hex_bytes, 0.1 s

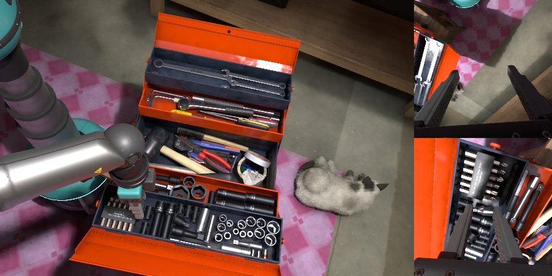R -82 692 200, 4 99 -13, 0 13 99, 32. L -123 455 807, 0 100 0, -35 0 94, 80. Camera 897, 8 88 47, 100 -9 0

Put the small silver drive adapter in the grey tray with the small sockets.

8057F7849800800800FFF800800800800800800000
